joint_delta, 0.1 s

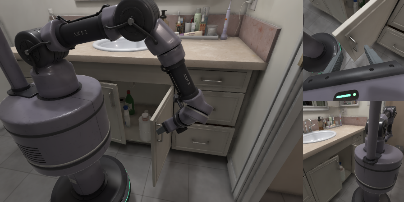R joints 84 70 83 -130 -73 38, 183 -380 525, 39 51 -77, 82 -57 3, 65. Torso joints 12. Camera -365 -531 1043, 78 31 -55, 35 -94 -3

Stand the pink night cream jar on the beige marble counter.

R521413629526540468527
